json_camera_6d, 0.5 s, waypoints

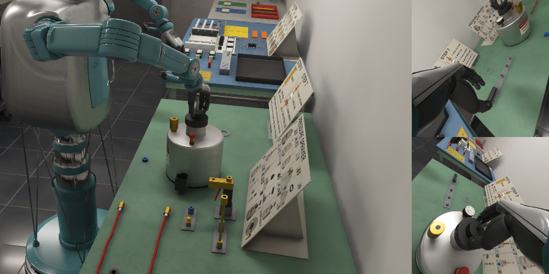R -27 -85 1447, -7 86 50, 57 -38 73, 34, tips 15 21 124, 24 71 125, 7 70 125. L -140 -332 1884, -6 88 48, -81 -32 49, 40, tips 15 -19 124, 24 -74 125, 7 -75 125. Base. Camera 868, 6 -88 -48
{"right": {"position": [-0.027, -0.085, 1.447], "rotation": [-0.819, -0.334, 0.467, 0.570, -0.376, 0.731], "gripper": 0.034, "thumb": [0.015, 0.021, 0.124], "index": [0.024, 0.071, 0.125], "middle": [0.007, 0.070, 0.125]}, "left": {"position": [-0.140, -0.332, 1.884], "rotation": [-0.579, 0.359, -0.732, -0.813, -0.322, 0.486], "gripper": 0.040, "thumb": [0.015, -0.019, 0.124], "index": [0.024, -0.074, 0.125], "middle": [0.007, -0.075, 0.125]}, "base": [0.000, 0.000, 0.000]}

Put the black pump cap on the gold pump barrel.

{"right": {"position": [-0.027, -0.082, 1.446], "rotation": [-0.270, -0.491, 0.828, 0.962, -0.093, 0.259], "gripper": 0.020, "thumb": [0.016, 0.034, 0.122], "index": [0.023, 0.064, 0.124], "middle": [0.006, 0.065, 0.123]}, "left": {"position": [-0.140, -0.333, 1.884], "rotation": [-0.579, 0.359, -0.732, -0.813, -0.322, 0.485], "gripper": 0.040, "thumb": [0.015, -0.019, 0.124], "index": [0.024, -0.075, 0.125], "middle": [0.007, -0.075, 0.125]}, "base": [0.000, 0.000, 0.000]}
